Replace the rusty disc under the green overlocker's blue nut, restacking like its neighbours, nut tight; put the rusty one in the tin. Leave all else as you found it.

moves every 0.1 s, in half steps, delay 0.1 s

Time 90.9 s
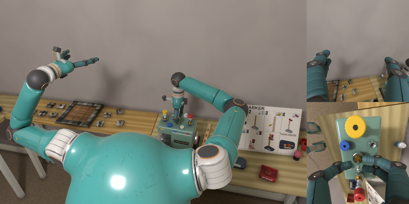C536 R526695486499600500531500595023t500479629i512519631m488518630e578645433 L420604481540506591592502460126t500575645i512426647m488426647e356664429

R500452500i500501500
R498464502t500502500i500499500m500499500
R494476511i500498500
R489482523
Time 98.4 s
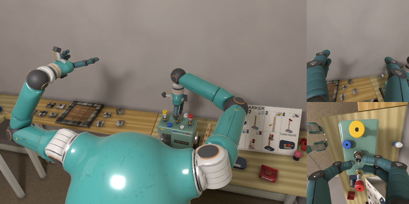C536 R526689486500600500530500595022t500480629i512518630m488518631e578643433 L420604481540506591592502460126t500575645i512426647m488426647e356664429

R502480500500456500500i500502500
R502488498498416500500e502486500
R503492495498398500500
R505494493500396500500
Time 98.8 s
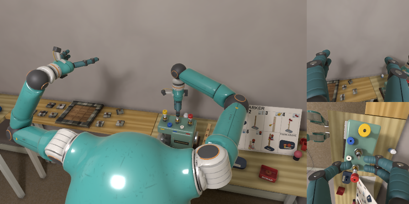C536 R526686486500600500490500599024t500479629i512520631m488520631e578640433 L420605481540506591592502460126t500575645i512426647m488426647e356664429

R508496488500394500500
R509496486498394500500
R509496486498394500500
R509498484500394500500e516494490
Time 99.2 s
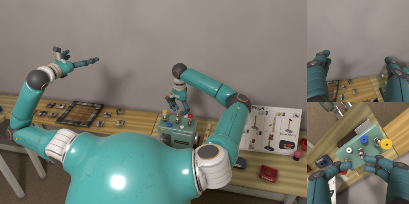C536 R528685483500600500423500563024t500479629i512520631m488520631e581640432 L420604481540506591592502460126t500575645i512426647m488426647e356664429

R509500484500394500500
R509500484498394500500
R509504484498394500500
R509504486498394500500
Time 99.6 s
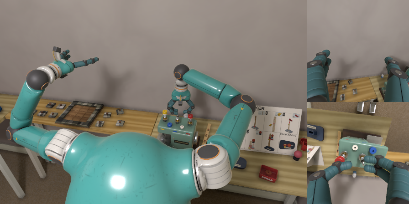C536 R530685479500600500401500490024t500479629i512520631m488520631e584640430 L420604481540506591592502460126t500575645i512426647m488426647e356664429

R508506488498394500500
R504506491498394500500
R503508493500394500500e507498494
R503510495500402502500
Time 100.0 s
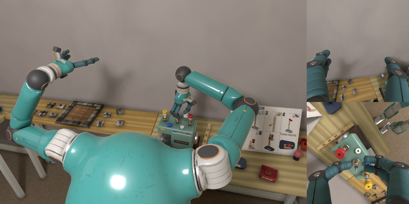C536 R531686477500600500437500422024t500479629i512520631m488520631e586641428 L420604481540506591592502460126t500575645i512426647m488426647e356664429

R502520498500438500500
R500538500
R498552500500496500500
R500558500
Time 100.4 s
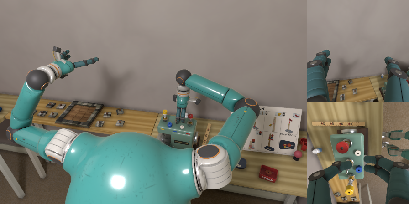C536 R531694477500600500470500405024t500479629i512520631m488520631e587645428 L420605481540506591592502460126t500575645i512426647m488426647e356664429

R500550500
R500538500
R500520500
hold
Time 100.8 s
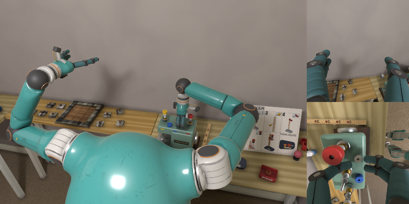C536 R531702477500600500470500405024t500479629i512520631m488520631e587649427 L420604481540506591592502460126t500575645i512426647m488426647e356664429

hold
R500506500
R500514500
R500520500
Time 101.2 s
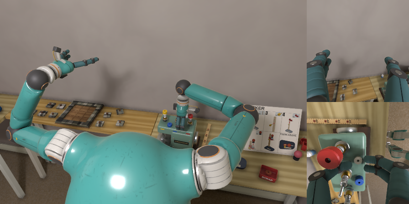C536 R531704477500600500470500405024t500479629i512520631m488520631e587650427 L420604481540506591592502460126t500575645i512426647m488426647e356664429

R500520500
R500512500
R500504500
hold
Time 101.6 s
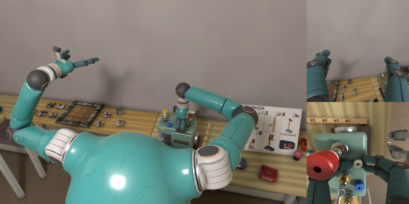C536 R531706477500600501470500405024t500479629i512520631m488520631e587652427 L420604481540506591592502460126t500575645i512426647m488426647e356664429

Rt500506500i500495500m500495500
hold
Ri500495500m500495500
Rt500503500i500495500m500495500
Rt500502500i500495500m500495500
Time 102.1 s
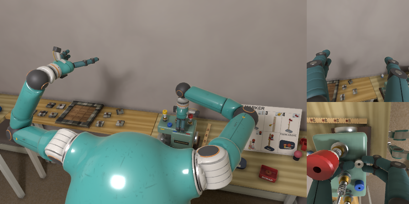C536 R531706477500600500470500405014t500485629i512515631m488515631e587652427 L420604481540506591592502460126t500575645i512426647m488426647e356664429

Rt500497500i500499500m500495500
Rt500499499i500499499m500499499
Rt500502498i500498498m500499498
Rt500505497i500497498m500499498
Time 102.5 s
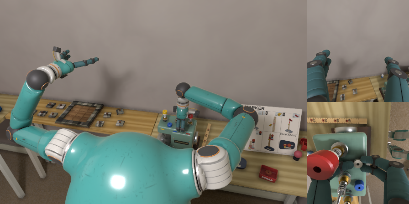C536 R531706477500600500470500405013t500483629i512513630m488513630e587652427 L420604481540506591592502460126t500575645i512426647m488426647e356664429

Rt500503499i500499500m500500499
R500488500i500499500
R500468502i500498499m500499499
R500444502t500503499i500497498m500497499
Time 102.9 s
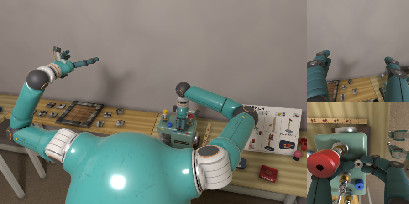C536 R531703477500600500470500405012t500484629i512514630m488513630e587650427 L420604481540506591592502460126t500575645i512426647m488426647e356664429

R500426500
R500428500i500497499
R500442500t500503499
R497462507e493472506
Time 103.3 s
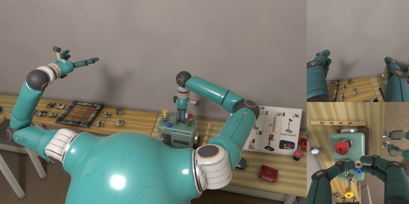C536 R531689477500600501470501405011t500485629i512513630m488513630e587643428 L420604481540506591592502460126t500575645i512426647m488426647e356664429

R493474514t500504499i500497499
R485484526i500496499
R480494537t500504498m500497499
R480504537
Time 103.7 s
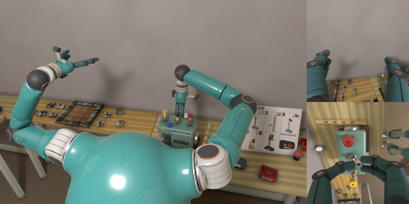C536 R528685483500600500470500405011t500485629i512513630m488513630e582640431 L420605481540506591592502460126t500575645i512426647m488426647e356664429

R484512530i500496498
R490512519m500496499
R496506509
R498502502t500504498
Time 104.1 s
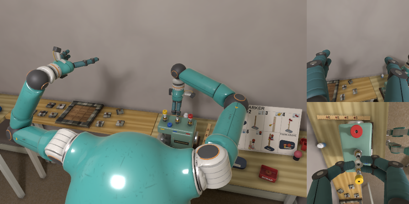C536 R526687487500600500470500405010t500485629i512513630m488512631e577641434 L420604481540506591592502460126t500575645i512426647m488426647e356664429

hold
hold
R498508500
R498514500
R498514500
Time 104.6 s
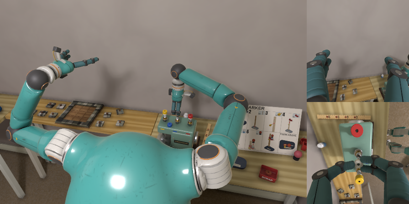C536 R526688487500600501470500405010t500485629i512513630m488512631e577642434 L420604481540506591592502460126t500575645i512426647m488426647e356664429

R500510500
R500510500
R500512500
R500520500
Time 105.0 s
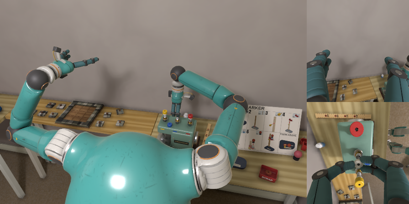C536 R526691487500600501470501405010t500485629i512513630m488512631e577643434 L420604481540506591592502460126t500575645i512426647m488426647e356664429

R500526498
R500522498
R498512500t500503499i500497499m500497499
R498504500500502500500t500501500i500499500m500499500
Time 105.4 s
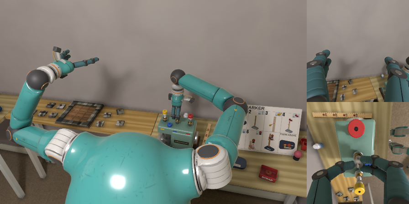C536 R526695487500600501470500405010t500485629i512513630m488512631e578645433 L420604481540506591592502460126t500575645i512426647m488426647e356664429

R500502500500504500500t500499500i500501500m500501500
R500502500500502500500t500498500i500502500m500503500
R500500500500498500500t500497500i500504500m500504500
R500484500t500496500i500505500m500505500
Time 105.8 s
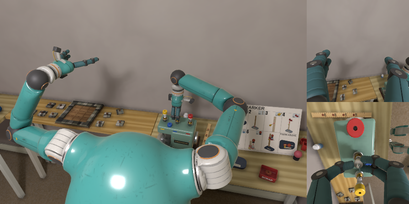C536 R526695487500600501468500405014t500483629i512514631m488514631e578645433 L420605481540506591592502460126t500575645i512426647m488426647e356664429

R500466500t500494500i500506500m500506500
R500460500t500497500
R498464500
R491472496t500497500i500504500m500505500
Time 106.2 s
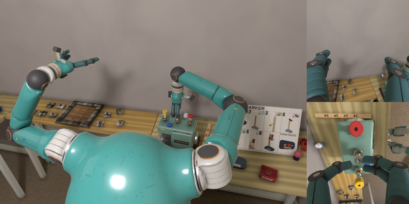C536 R526689487500600501469500405024t500478629i512520631m488519631e577642434 L420604481540506591592502460126t500575645i512426647m488426647e356664429

R479480490
R467490483
R461498480
R465508481
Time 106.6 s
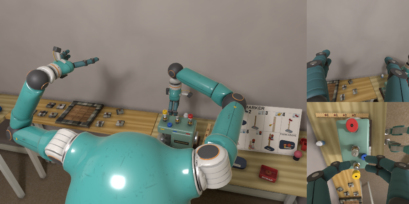C536 R521685484500600501469501405031t500476629i512523631m488523631e575641435 L420604481540506591592502460126t500575645i512426647m488426647e356664429

R475516487
R486526493
R495536497
R500548500e504518499
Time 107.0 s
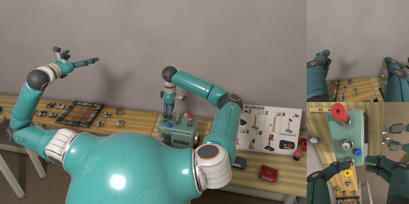C536 R516689482500600500469500405031t500476629i512523631m488524631e573644435 L420604481540506591592502460126t500575645i512426647m488426647e356664429

R500554500
R500546500
R500532498
R500518500
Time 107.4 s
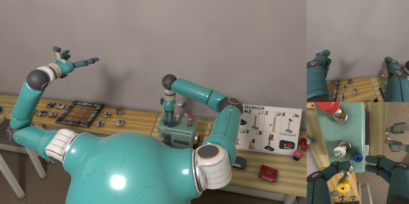C536 R516700482500600500469500405031t500476629i512523631m488524631e574648435 L420604481540506591592502460126t500575645i512426647m488426647e356664429

hold
hold
hold
R500506500
R498514500
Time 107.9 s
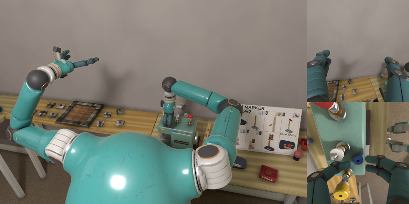C536 R516701482500600500469500405031t500476629i512523631m488524631e574649435 L420604481540506591592502460126t500575645i512426647m488426647e356664429

R498524500
R500528500t500506500i500496500m500496500
R500520500t500507500i500495500m500495500
Ri500495500m500495500
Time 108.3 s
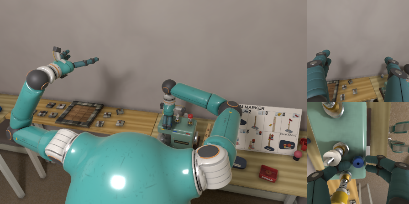C536 R516706482500600500469500405025t500480629i512521631m488521631e574651435 L420605481540506591592502460126t500575645i512426647m488426647e356664429

Ri500495500m500495500
Ri500495500m500495500
Rt500496500i500500499m500495500
Rt500498500i500499500m500499500
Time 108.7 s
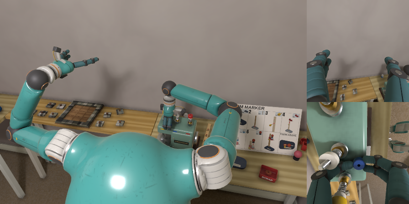C536 R516706482500600500469500405019t500481630i512517631m488516631e574651435 L420604481540506591592502460126t500575645i512426647m488426647e356664429

Rt500502498i500498498m500499498
Rt500506497i500495498m500497497
Rt500504498i500497498m500498498
R502496500t500503499i500497499m500497499
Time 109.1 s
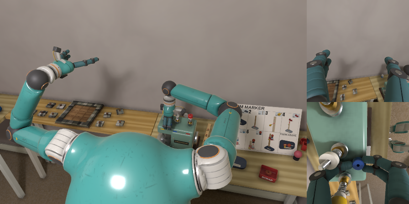C536 R516706482500600500469500405018t500481628i512516630m488516630e574651435 L420604481540506591592502460126t500575645i512426647m488426647e356664429

R502478500t500503499i500496499
R500456500t500504499
R498436500t500505498i500495498m500495498
R500424502
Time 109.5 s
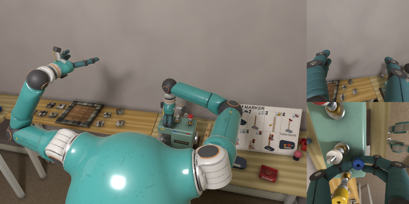C536 R516700482500600500469500405017t500482629i512516630m488516630e574647435 L420604481540506591592502460126t500575645i512426647m488426647e356664429

R500434502t500505498i500494498
R500452502500496500500
R509468504498480500500m500495498
R521478510498464500500t500506498i500494497
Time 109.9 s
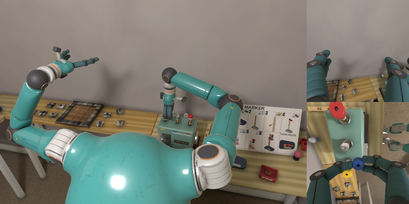C536 R516686482500600500475500403017t500482629i512516631m488515630e574641436 L420604481540506591592502460126t500575645i512426647m488426647e356664429

R534490515500458500500
R541498520500456500500
R539508518500454500500i500493497m500494498
R528514514500458500500e511498493
